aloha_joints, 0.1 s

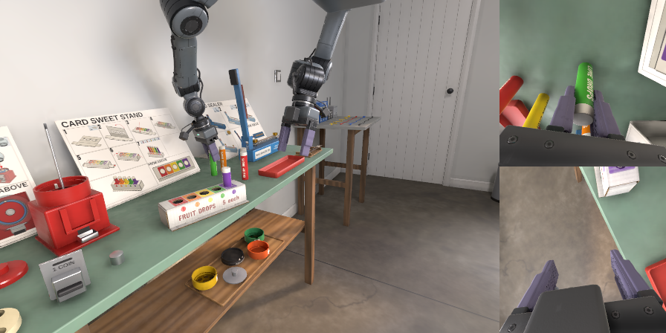R joints 21 10 -97 104 -30 -72 62, 111 136 994, 13 31 -94, 93 -38 0, 78. L joints 59 14 -103 55 -51 2 18, 466 66 924, -11 -25 -96, 92 -38 0, 24. Torso joints 701. Base. Camera -160 842 1176, 49 -82 -29, -87 -50 -6
[1.025, 0.237, -1.804, 0.965, -0.886, 0.028, 0.319, 0.26, 0.364, 0.173, -1.691, 1.809, -0.524, -1.249, 1.087, 0.83, 0.701, 0.000, 0.000, 0.000]

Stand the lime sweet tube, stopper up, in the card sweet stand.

[1.027, 0.241, -1.802, 0.974, -0.889, 0.025, 0.322, 0.21, 0.364, 0.172, -1.691, 1.809, -0.524, -1.249, 1.087, 0.83, 0.701, 0.000, 0.000, 0.000]
